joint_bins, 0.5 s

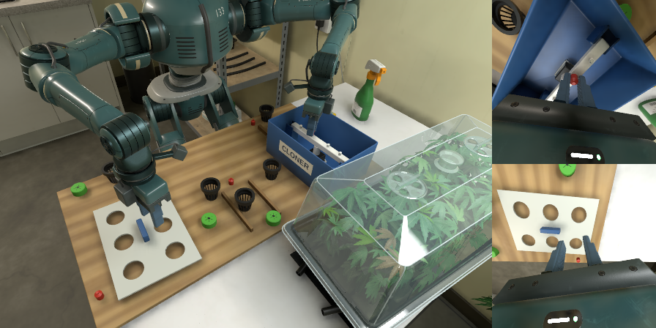R joints 104 44 -109 65 -77 87 -88, 568 -355 164, 0 0 -100, 96 28 0, 34. L joints 104 38 -110 98 -80 78 -92, 475 172 121, 0 0 -100, -52 86 0, 15. Torso joints 298. Base. Camera 1003 -400 681, -61 39 -68, 53 85 1

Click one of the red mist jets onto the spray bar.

128 128 128 127 128 128 128 78 125 128 127 128 125 125 129 0 128 128 128 128
